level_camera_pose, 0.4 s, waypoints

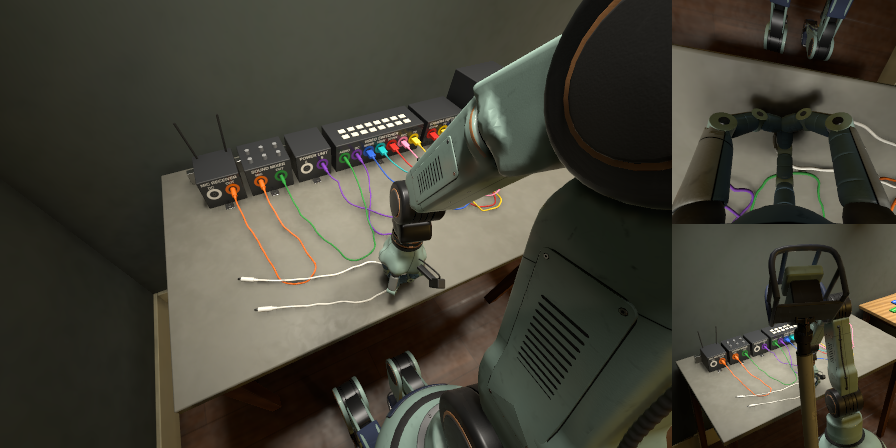R 139 579 278, 2 99 -10, -100 2 -6, 0, tips 0 -9 133, 6 1 132, -5 4 133. Base. Camera 589, 0 79 61, 100 0 0
R535645319502599490400502494000t500500500i500500500m500500500 B500500500

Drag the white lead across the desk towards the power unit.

R535645319502599490400502494008t500492500i508507500m491504499
